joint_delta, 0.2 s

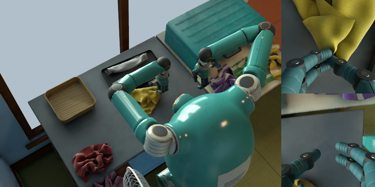R joints 87 79 -85 139 85 -74 -100, 299 -219 903, -2 1 -100, -100 1 2, 24, tips 0 -21 145, 12 21 147, -12 20 147. L joints 85 22 -78 90 -102 84 84, 401 -49 834, -2 0 -100, 100 -1 -2, 0, tips 0 6 145, 12 -2 146, -12 -3 147. Torso joints 474. Base. Camera -393 620 2466, 43 -29 -85, -53 -85 2

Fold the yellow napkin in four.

R500500500500500500500499t500500500i500501500m500500500 L497490496489497497500500t500485491i500510494m500512492 B500500500
